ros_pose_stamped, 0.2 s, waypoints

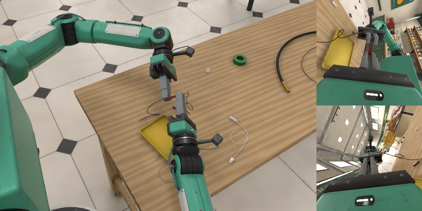R 567 74 178, 34 89 31, 50 10 -86, 9. L 537 109 164, -34 -89 -31, -51 -11 85, 9. Camera 259 -420 789, 29 60 -75, 91 -42 1
right_pose: {position: {x: 0.5674, y: 0.0738, z: 0.1775}, orientation: {x: -0.588, y: -0.024, z: -0.320, w: 0.743}}
right_gripper: {position: 0.0087}
left_pose: {position: {x: 0.5368, y: 0.1085, z: 0.1640}, orientation: {x: 0.743, y: -0.322, z: 0.029, w: 0.586}}
left_gripper: {position: 0.0087}

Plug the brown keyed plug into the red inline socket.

right_pose: {position: {x: 0.5674, y: 0.0736, z: 0.1775}, orientation: {x: -0.589, y: -0.029, z: -0.324, w: 0.740}}
right_gripper: {position: 0.0001}
left_pose: {position: {x: 0.5368, y: 0.1083, z: 0.1641}, orientation: {x: 0.745, y: -0.324, z: 0.030, w: 0.583}}
left_gripper: {position: 0.0000}
